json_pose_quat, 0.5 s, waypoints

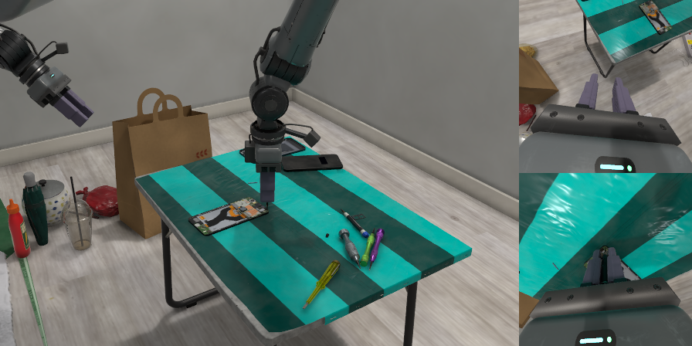R 172 -459 48, 0 0 -100, -99 -13 0, 13. L 320 -20 137, 3 -69 -72, -100 -4 0, 29. Base. Camera -843 -553 637, 88 10 -47, 11 -99 0
{"right": {"position": [0.172, -0.459, 0.048], "rotation": [0.002, -0.752, 0.659, 0.000], "gripper": 0.013}, "left": {"position": [0.320, -0.020, 0.137], "rotation": [0.260, 0.667, -0.644, 0.270], "gripper": 0.029}, "base": [0.000, 0.000, 0.000]}

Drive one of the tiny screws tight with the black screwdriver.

{"right": {"position": [0.170, -0.458, 0.044], "rotation": [0.000, -0.284, 0.959, -0.001], "gripper": 0.000}, "left": {"position": [0.319, -0.019, 0.137]}}
